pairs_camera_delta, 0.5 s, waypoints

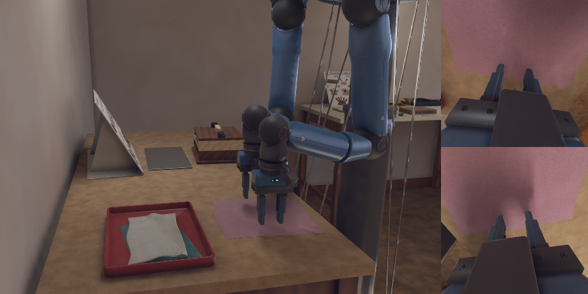R 97 135 1230, -1 97 24, -99 3 -16, 38. L 126 178 1058, -1 97 24, 99 -3 16, 38. Base. Camera 460, 1 -97 -24

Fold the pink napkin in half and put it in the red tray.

R: position x=+3 y=+7 z=+4 | L: position x=+3 y=+6 z=+4 rotation rx=+0.1 ry=+0.0 rz=+0.0 | base forward=+0 left=+0 turn_left=+0.0
